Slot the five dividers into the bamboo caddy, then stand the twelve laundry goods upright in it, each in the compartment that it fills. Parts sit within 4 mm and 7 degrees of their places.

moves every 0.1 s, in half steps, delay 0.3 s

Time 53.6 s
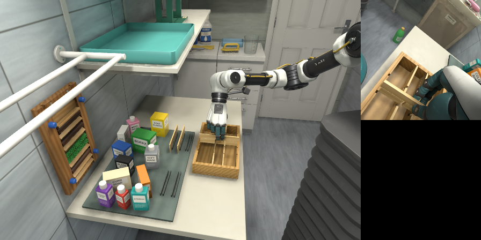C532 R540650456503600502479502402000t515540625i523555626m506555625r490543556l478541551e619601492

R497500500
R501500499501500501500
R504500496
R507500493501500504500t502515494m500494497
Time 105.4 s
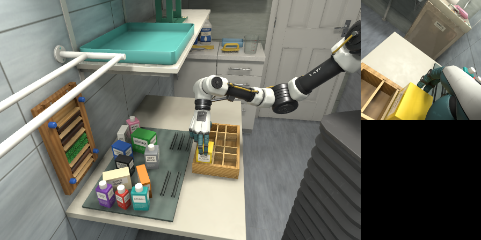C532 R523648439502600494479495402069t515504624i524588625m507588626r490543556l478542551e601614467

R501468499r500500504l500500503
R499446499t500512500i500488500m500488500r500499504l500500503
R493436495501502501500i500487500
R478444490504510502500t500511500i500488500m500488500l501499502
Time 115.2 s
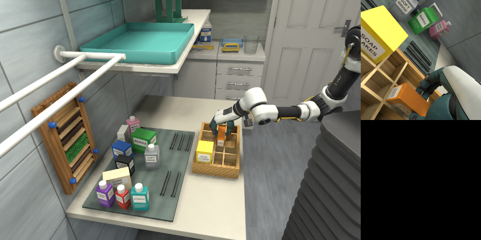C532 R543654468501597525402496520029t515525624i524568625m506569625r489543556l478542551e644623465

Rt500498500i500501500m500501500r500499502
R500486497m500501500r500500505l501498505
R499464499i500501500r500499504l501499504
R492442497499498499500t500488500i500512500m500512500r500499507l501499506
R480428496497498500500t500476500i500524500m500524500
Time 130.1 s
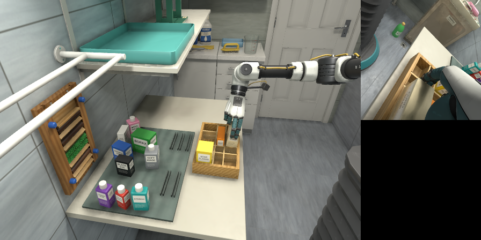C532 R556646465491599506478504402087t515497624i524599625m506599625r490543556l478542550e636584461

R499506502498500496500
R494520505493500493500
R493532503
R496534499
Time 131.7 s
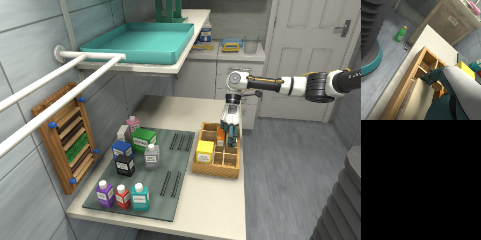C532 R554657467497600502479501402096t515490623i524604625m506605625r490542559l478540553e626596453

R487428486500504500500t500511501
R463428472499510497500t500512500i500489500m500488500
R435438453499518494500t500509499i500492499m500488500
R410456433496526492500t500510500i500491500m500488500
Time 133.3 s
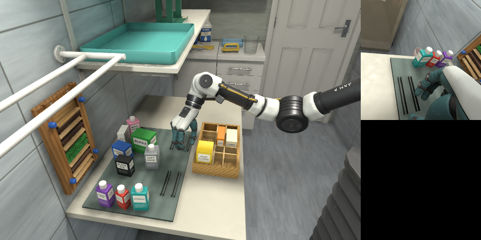C532 R503638426507599488423498437031t515524624i523569625m506569625r490540566l479539559e590605422

R408486405497558498500
R414490406498558499500
R423498415500552500500
R442512436501542498500
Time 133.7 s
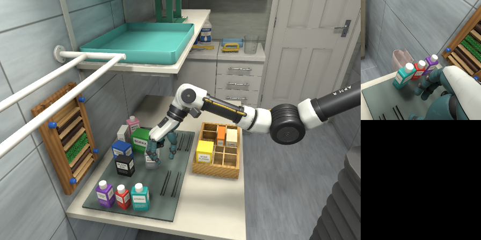C532 R484636408505598480406498466032t515524624i523570626m506570625r490540566l479540560e578602404

R464524460501526498500
R485526483502514501500
hold
hold
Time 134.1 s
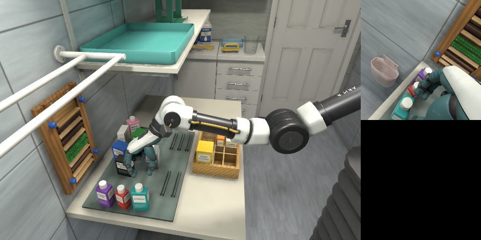C532 R468636391500597478400500500031t515524624i523570626m506570625r490540566l479540560e570595387

hold
hold
hold
R501498498
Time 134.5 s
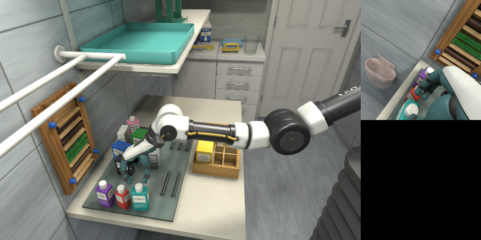C532 R466640389498598478400500506031t515524624i523570626m506570625r490540566l479540560e570594385

R503504499
R504516498498498499500
R505526496
R502530497
R502526497t500505500i500494500m500495500
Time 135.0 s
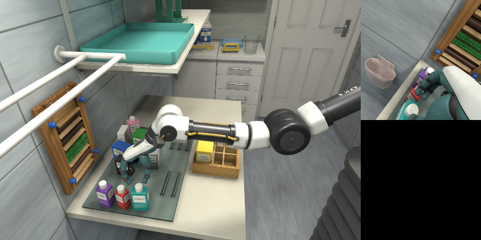C532 R466640389498598478400500506031t515524624i523570626m506570625r490540566l479540560e570594385

R504516498
R504506498t500505500i500494500m500495500
Rt500504500i500494500m500495500
Rt500499500i500494500m500495500
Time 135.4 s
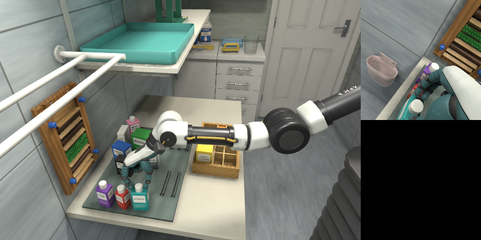C532 R466646389499597478400500505030t515525624i523569626m506569625r490540566l479540560e569593385

Ri500494500m500495500
R502500497501500498500i500499499m500495500
Rm500495500
R504500498t500502500i500499500m500499500
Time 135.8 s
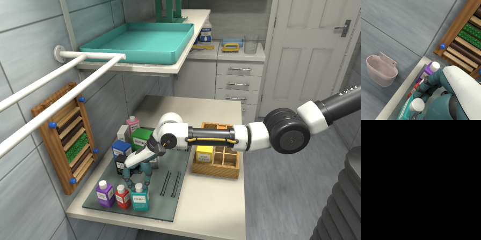C532 R466647389499597478400500505019t515528625i524562626m506563625r490540566l479540560e569594385

Rt501510498i499494499m500498499r500501499l500500499
R507502497t501516496i499491498m499495497r500500497l500500497
R507504497t502520494i498490496m499492496
Rr500500497l501500497
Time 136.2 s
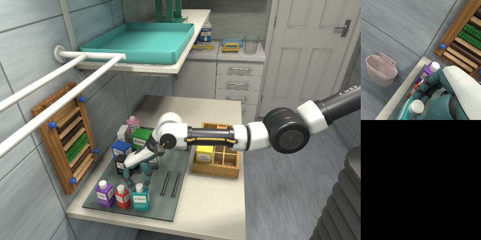C532 R466647389499598478400500505020t515525625i524560625m507560626r490540566l479540560e569593385

Ri498490497m500492497r500500497l501501498
Rr500500497l501501498
Rt501518495r500500497l500500498
hold
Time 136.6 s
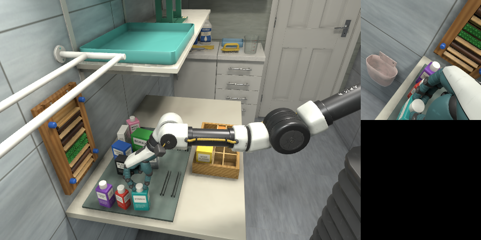C532 R466647389499598478400500505016t515528624i523559625m506559625r490540563l479540557e569594385

R505494496i498489496r500500497l500500498
R505480496
R508458503500504500500
R513432514502506501500t502518495r499501499l500501498
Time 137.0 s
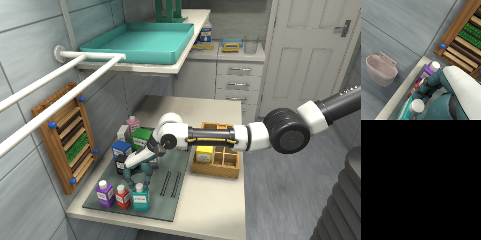C532 R466647389499598478400500505016t515528624i524559626m507559625r491540560l479540554e569594385

R531424536500514500500
R551426567499524502500
R569438594499536502500r500501499l500501499
R578448608499544502500
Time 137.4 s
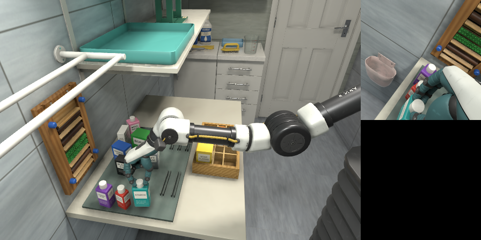C532 R467641390499598478400500507016t514528624i524558626m507560625r490540558l479541552e571596385

R585456613499550502500
R588458612499554502500t503518495r500502499
R587458609499556502500
R590456609498562503500
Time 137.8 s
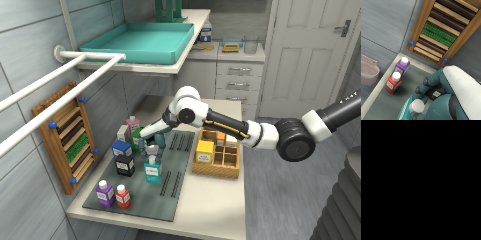C532 R478629406493597479404499528016t514528624i524558626m507560625r490541557l478542551e580606391

R591458607499564504500
R592462605499566504500
R596468608502566504500
R597476606502562504500
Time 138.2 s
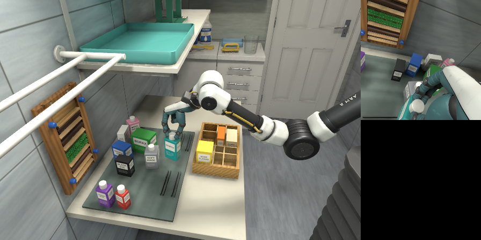C532 R495622427483597482421498561016t515528624i524558626m507559625r490543556l478542551e591614402

R597486606502560504500
R598494607502558504500
R600502606502556504500
R600508601502552504500
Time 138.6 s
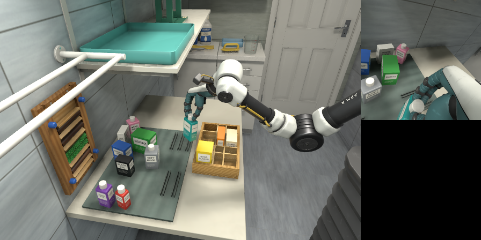C532 R512616448474596491453495588016t515528624i524558626m507559625r490543556l478542551e601616415

R594514592502548504500
R583516580503540502500
R572518565503536502500
R561520552503530502500
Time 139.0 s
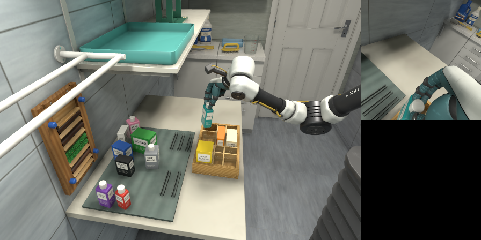C532 R531617469470595503488494599016t515528624i524558626m507559625r490543556l478542551e618613434

R549530534503524502500
R539542515503516502500
R526552501503510502500
R513552495
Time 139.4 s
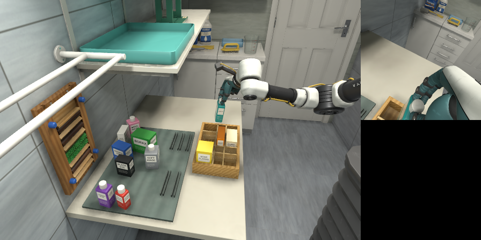C532 R545621483469594512513492599016t515528624i524558626m507559625r490543556l478542551e633604448

R505538496500502500500
R501518496
hold
hold
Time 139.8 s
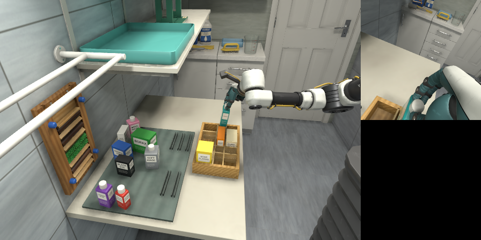C532 R551631486469594516521490597016t515528624i524558626m507559625r490543556l478542551e640605447

hold
hold
hold
R497496498
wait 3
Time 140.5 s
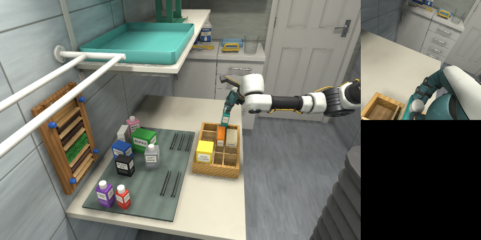C532 R551633486469594516521491597016t515528624i524558626m507559625r490543556l478542551e640606445

R494496501502504501500
R492496504503506502500
R493500503
R497504501
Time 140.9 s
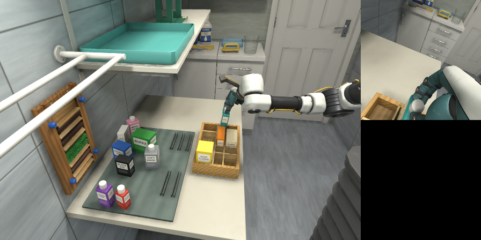C532 R551633486469594516521491597016t515528624i524558626m507559625r490543556l478542551e639607445

R499508497
R499506497
R501504496
R502500494
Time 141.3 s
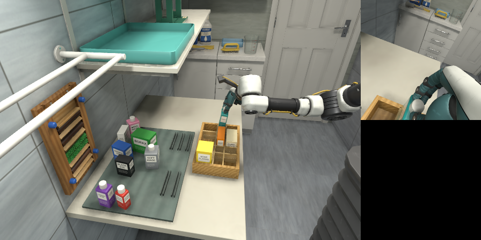C532 R550634487469593518524490597016t515528624i524558626m507559625r490543556l478542551e637609443

R503500492498500499500
R503500492497500498500
R497502501492500494500
R490504508490500490500
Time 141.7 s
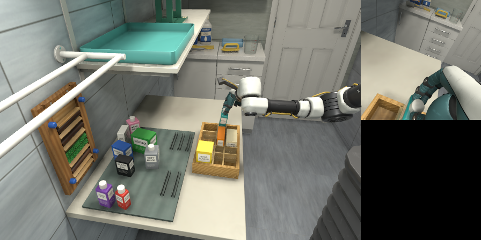C532 R550636486469593518524490597016t515528624i524558626m507559625r490543556l478542551e637610442

R490502508491500492500
hold
hold
R501496498
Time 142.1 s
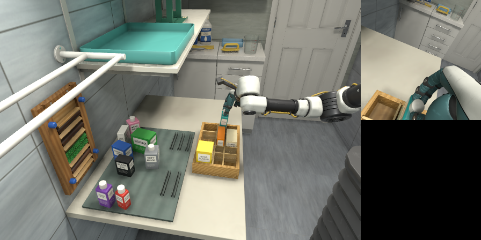C532 R549637486472595513524493597016t515528624i524558626m507559625r490543556l478542551e635609442

hold
R498502503497500498500
R492512509493500493500
R490524510491500492500
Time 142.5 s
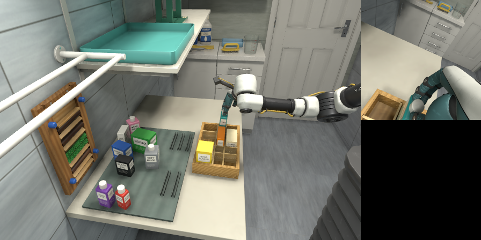C532 R549637487474596512523495597016t515528624i524558626m507559625r490543556l478542551e634609442

R493534507
R497534501
R498526499
R499516497500500500500t502509498i499494498m499496498
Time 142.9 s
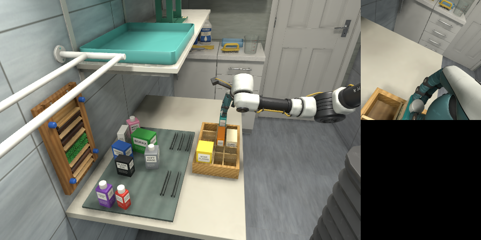C532 R548640488477597508523497597016t515528624i524558626m507559625r490543556l478542551e630610441

R501508498t499500500i500499500m500499500
R501502498t500498500i500502500m500502500
Rt500496500i500505500m501505500
Rt500495499i500511499m500510499r500499502l500499501
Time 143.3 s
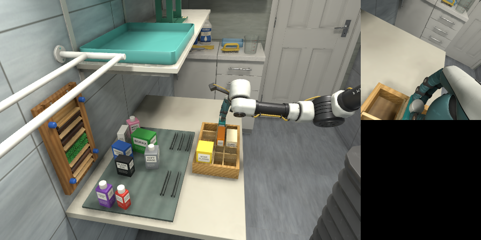C532 R547646489478597507523498597016t515528624i524558626m507559625r490543556l478542551e629612438

Rm500508500r500497503l501497503
Rt500501500i500506500r500498506l500499504
Ri500501500m500501500r500499504l500499503
Rl500499506
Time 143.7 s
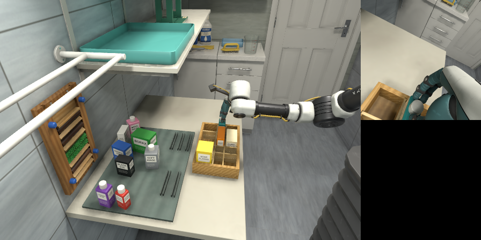C532 R547647489478597507523498597026t515523624i524564626m507564625r490543556l478542551e629612438

R501498498r500501504
hold
Rr500500502
Rr500500502
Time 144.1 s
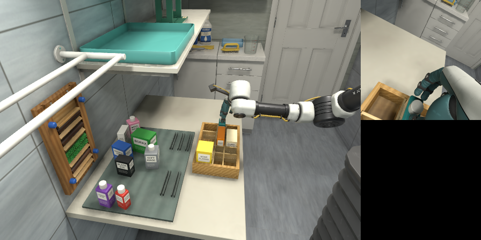C532 R547647489478597507523498597030t515524624i524569625m507569625r490541561l478540556e629612438

Rr500499501
hold
R501494498r500499501
R501476498
R499456497500498500500t500494500i500506500m500506500
R493438495500494500500t500482500i500518500m500518500
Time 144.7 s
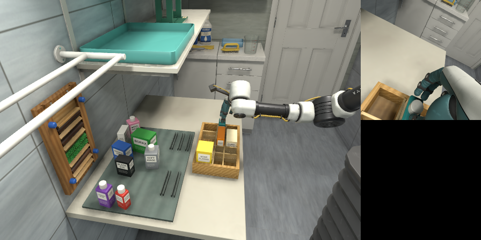C532 R548647489478597507523498597030t515524624i524569625m507569625r490540566l478539559e630612438

R483438493499488502500t500471500i500529500m500528501
R462452491499474502500t501473499i500527499m500530500
R444476486498460503500t501480498i500517499
R423500481495444504500
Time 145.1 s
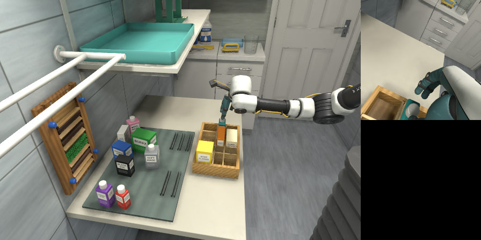C532 R547641489478597506522498598043t515518625i524576626m507576625r490540566l478539559e630610441

R411514477494436505500i500504500
R408518475493434507500
R417518476493440507500
R435512482494454508500
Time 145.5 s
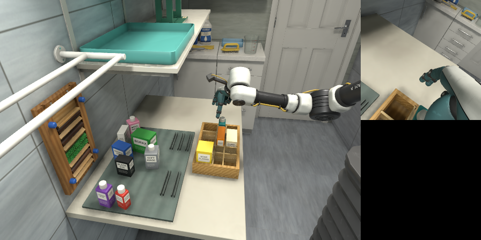C532 R538635487476597499498500600096t515489623i524603625m507605625r490540566l478539559e627608442

R456506486495468507500
R480502491498482503500
R493498495
hold
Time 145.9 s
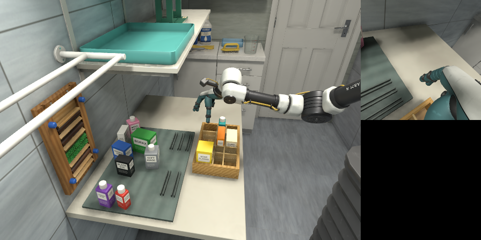C532 R521639482475596485460504591096t515488623i524604625m507606625r490540566l478539559e619608440

hold
B500499501
B503493510
B509481527
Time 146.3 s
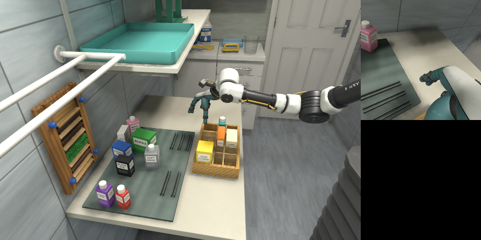C532 R519640481475595482453505588096t515488623i524604625m507606625r490540566l478539559e617608440

B515467546
B520458559
B522454564
B522455563
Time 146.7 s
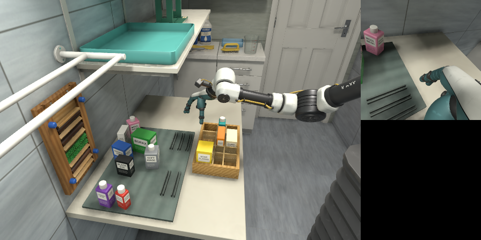C532 R511638479476595481448504586096t515488623i524604625m507606625r490540566l478539559e613608442

B518462553
B512474538
B505488518
hold
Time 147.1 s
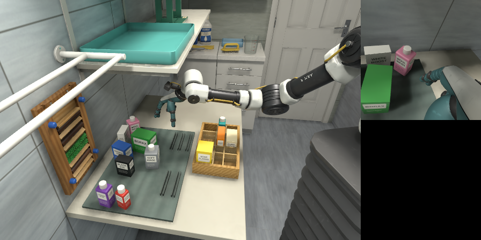C532 R479641475480595476434505575096t515488623i524604625m507606625r490540566l478539559e588608454

hold
hold
hold
hold
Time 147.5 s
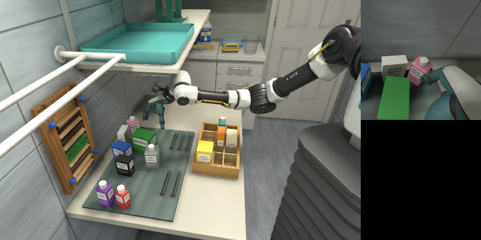C532 R472639470481595476431504572096t515488623i524604625m507606625r490540566l478539559e579608458

hold
hold
hold
hold
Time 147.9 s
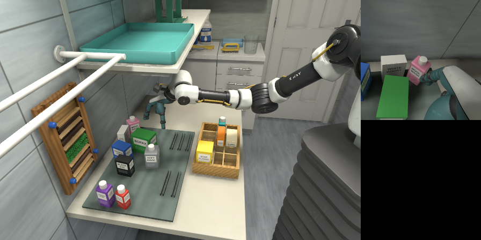C532 R472640471481595476431505572096t515488623i524604625m507606625r490540566l478539559e578608458

hold
R492496494500490503500
R481496490501478507500
R466494484499466511500
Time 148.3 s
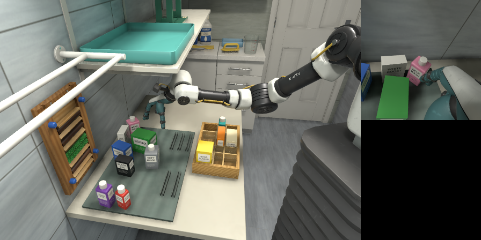C532 R472640471481595476431505572096t515488623i524604625m507606625r490540566l478539559e578608458

R458494480495458512500
R457500479490460510500
R462510482491466508500
R476524486494478505500
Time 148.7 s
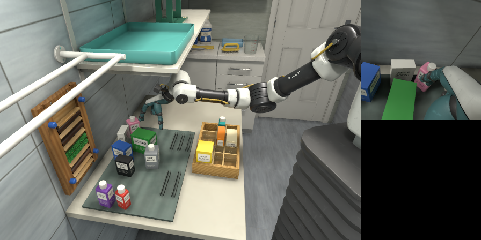C532 R467640469481594472420502560096t515488623i524604625m507606625r490540566l478539559e577607458

R488526492497488503500
R499520496
hold
hold
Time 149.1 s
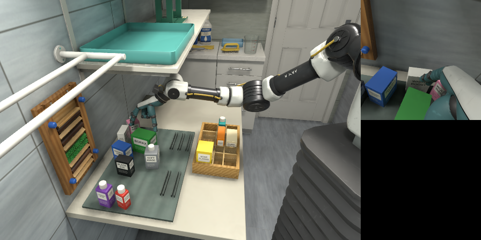C532 R460643466483592464409500542096t515488623i524604625m507606625r490540566l478539559e570604456

hold
hold
R502502499500500503500
R502508499
R503512497
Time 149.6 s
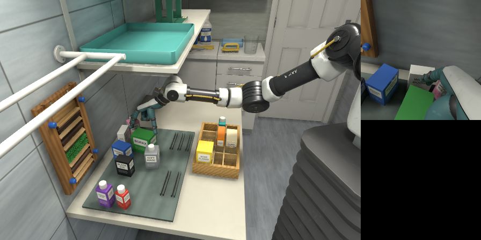C532 R460645466484591463409500542096t515488623i524604625m507606625r490540566l478539559e570604455

R502512496
R503518497
R502524499t500509501i500495500m500495500
R502520499i500495500
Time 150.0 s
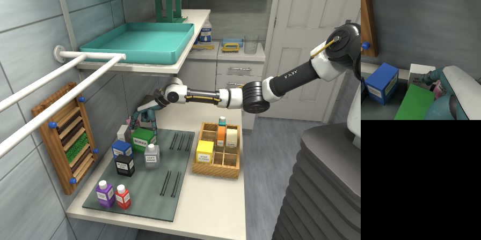C532 R460647466483591463409500542096t515488623i524604625m507606625r490540566l478539559e570605454

R502512499t499508501i500497500m500495500
Rt499502501i500505499m500495500
R503504497m500495500
Rm500495500
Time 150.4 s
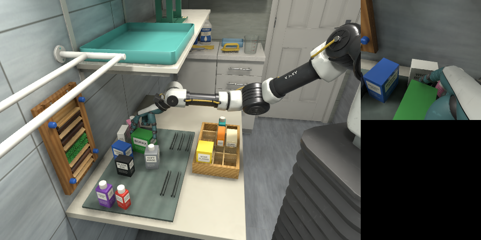C532 R460651466482591463409499542093t516493624i524599626m507602625r490540566l478539559e569606453

Rt500505501i500501500m500499500
Rt500513502i499497501m499496501r500501498l501500499
Rt500520503i499494502m499492501r500500497l501501497
Rt500520502i499492502m499490500
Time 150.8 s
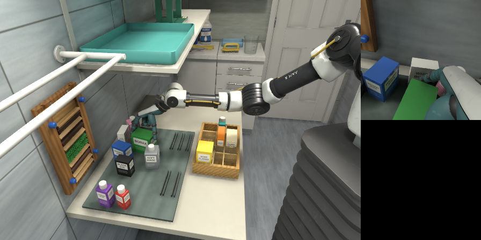C532 R460652466482591463409499542093t515492624i524602625m507598625r490540566l478539559e569606452

R502490499m500489500r500500497l501500497
R502476499i500493502r500500497l500500498
R506452501500502500500l500500498
R513428503500506500500t500516502r500500497l500500498
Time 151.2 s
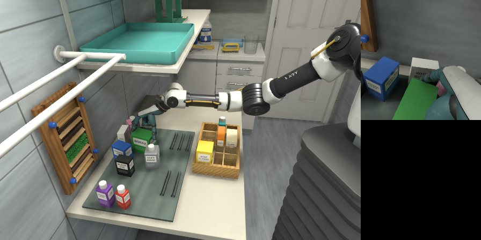C532 R460652466482591463409499542088t515496625i523601626m506598625r490540563l479540557e569606452

R532430510500518500500
R556448521500534500500r500500497l500501498
R578470522498548501500
R591480513498558504500
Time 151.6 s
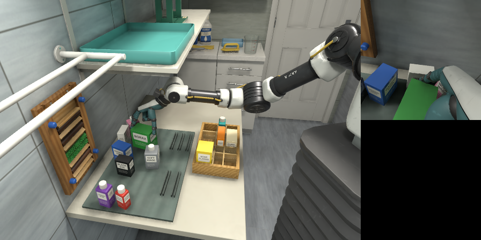C532 R461644466482591463410500544088t514496625i524601626m506598625r491540560l479540554e571605455

R599482501498564504500t502517502r499501499l500501499
R609480490498570504500
R619476484499574506500
R634476483501574507500r500501499l500501499
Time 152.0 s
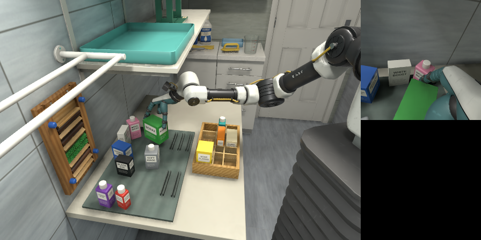C532 R475639470470591471429499571088t514496625i524601626m506598625r491540558l479541552e587606465

R642476486502572506500
R648480494502568506500
R645484502503564503500r500502499
R629496508503556500500
